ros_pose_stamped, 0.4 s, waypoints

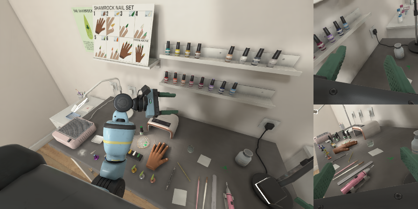R 345 -383 162, 57 82 -7, 82 -57 -9, 110. L 519 91 383, 50 -85 -16, -77 -35 -54, 64. Base. Head 19 38. Camera 112 28 693, 75 26 -61, 32 -95 0
right_pose: {position: {x: 0.3449, y: -0.3832, z: 0.1624}, orientation: {x: -0.663, y: -0.311, z: -0.589, w: 0.342}}
right_gripper: {position: 0.1100}
left_pose: {position: {x: 0.5193, y: 0.0907, z: 0.3831}, orientation: {x: 0.524, y: -0.551, z: 0.632, w: 0.149}}
left_gripper: {position: 0.0645}
base: {forward: 0.0000, left: 0.0000, turn_left: 0.000}
head: {pan: 0.330, tilt: 0.661}

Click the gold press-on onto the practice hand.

right_pose: {position: {x: 0.3449, y: -0.3833, z: 0.1619}, orientation: {x: -0.663, y: -0.311, z: -0.588, w: 0.342}}
left_pose: {position: {x: 0.5034, y: 0.1216, z: 0.3591}, orientation: {x: 0.359, y: -0.716, z: 0.596, w: -0.052}}
left_gripper: {position: 0.0245}
base: {forward: -0.0002, left: 0.0005, turn_left: 0.000}
head: {pan: 0.328, tilt: 0.662}
